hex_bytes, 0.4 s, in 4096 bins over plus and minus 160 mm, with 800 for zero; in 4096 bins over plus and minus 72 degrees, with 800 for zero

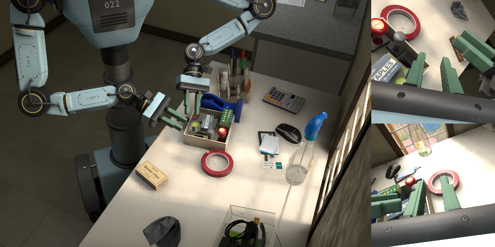R -6 860 860, 88 28 -39, -43 12 -89, 26. L 31 870 932, -3 58 -82, -93 -32 -20, 26. Camera 1004, 1 71 71, 100 -1 0

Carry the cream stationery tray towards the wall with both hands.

6EF66C88E8886B5715C496DC8097787017C8AFAC2D
